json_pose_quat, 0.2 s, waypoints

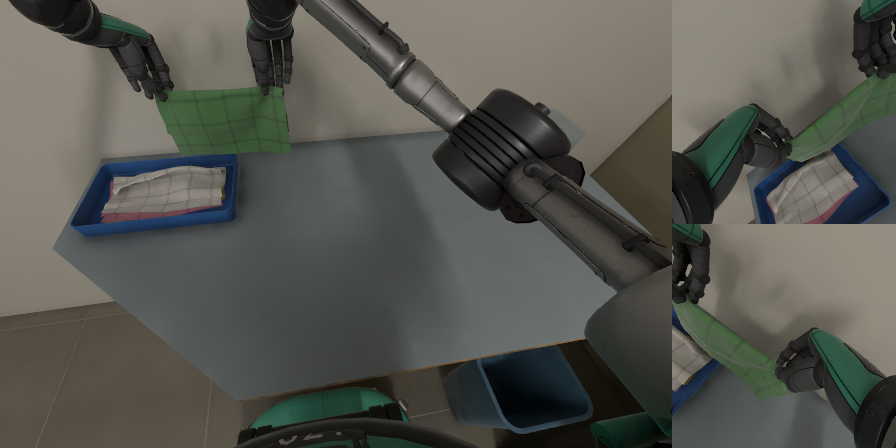R 662 38 218, 0 8 -100, 99 14 1, 0, tips 17 43 123, 21 56 125, 3 48 125, -13 47 122, -28 50 110. L 660 223 218, -1 -8 -100, -99 15 0, 0, tips 15 -43 122, 22 -56 126, 4 -56 125, -12 -49 122, -28 -51 109. Base. Head -9 46. Camera 132 -14 471, 60 -10 -80, -15 -99 2
{"right": {"position": [0.662, 0.038, 0.218], "rotation": [0.026, -0.656, -0.754, -0.029], "gripper": 0.000, "thumb": [0.017, 0.043, 0.123], "index": [0.021, 0.056, 0.125], "middle": [0.003, 0.048, 0.125], "ring": [-0.013, 0.047, 0.122], "little": [-0.028, 0.050, 0.110]}, "left": {"position": [0.660, 0.223, 0.218], "rotation": [0.031, 0.653, -0.756, 0.029], "gripper": 0.000, "thumb": [0.015, -0.043, 0.122], "index": [0.022, -0.056, 0.126], "middle": [0.004, -0.056, 0.125], "ring": [-0.012, -0.049, 0.122], "little": [-0.028, -0.051, 0.109]}, "base": [0.000, 0.000, 0.000], "head": [-0.150, 0.801]}

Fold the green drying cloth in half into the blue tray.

{"right": {"position": [0.662, 0.040, 0.218], "rotation": [0.025, -0.656, -0.754, -0.029], "thumb": [0.018, 0.062, 0.113], "index": [0.020, 0.045, 0.120], "middle": [0.005, 0.041, 0.121]}, "left": {"position": [0.659, 0.225, 0.218], "rotation": [0.031, 0.653, -0.756, 0.030], "thumb": [0.018, -0.063, 0.114], "index": [0.020, -0.040, 0.120], "middle": [0.004, -0.050, 0.122], "ring": [-0.012, -0.050, 0.122]}, "base": [-0.002, 0.048, -0.002], "head": [-0.153, 0.801]}
